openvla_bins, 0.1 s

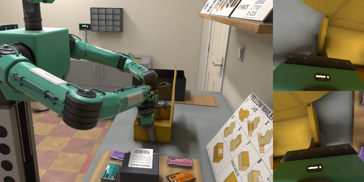R 73 207 1089, 24 93 28, -14 32 -94, 9. L 109 127 1313, 23 93 28, -14 32 -94, 8. Base. Camera 565, 2 -95 -32

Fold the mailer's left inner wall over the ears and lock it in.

128 128 128 128 128 128 21 128 129 129 128 128 128 20 128 128 128
